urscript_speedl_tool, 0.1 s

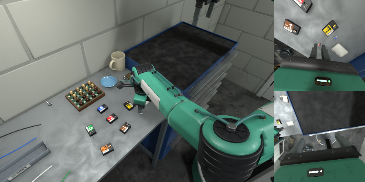R 298 303 746, 0 100 0, 70 0 72, 110. L 34 607 472, -1 100 0, 23 0 97, 16. Camera 1545, 2 72 69, 100 -3 0

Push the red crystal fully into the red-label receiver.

speedl(in_tool([0.000, 0.000, 0.000, 0.00, 0.00, 0.00]), a=5) # right
rq_move(0) # right
speedl(in_tool([-0.001, 0.018, 0.060, 0.08, 0.00, 0.09]), a=5) # left
rq_move(219) # left
